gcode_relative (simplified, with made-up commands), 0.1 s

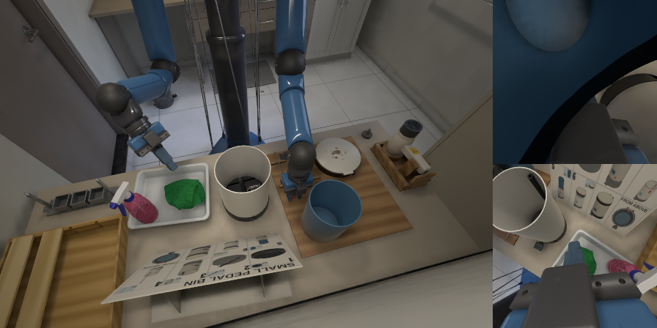R 542 -189 1035, 43 43 -79, 71 -70 0, 0. L 581 187 828, 8 1 -100, 14 -99 0, 26. Base. Camera 917 18 1560, -56 1 -83, 9 99 -5

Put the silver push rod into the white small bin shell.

T1 G91 G1 X0.0 Y0.0 Z0.0 A0.0 B0.0 C0.0 S0.3
T2 G91 G1 X0.1 Y-0.9 Z-6.2 A0.0 B0.1 C0.3 S25.5
